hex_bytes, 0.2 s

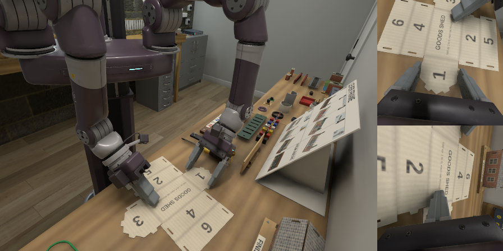R -51 447 341, 65 70 -28, 65 -71 -28, 0. L 78 445 439, -43 79 -44, -71 0 71, 79. Base. Camera 463, 5 54 84, 100 -9 0

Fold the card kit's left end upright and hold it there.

802802805800800800FFF8488037C7800739806357800800800
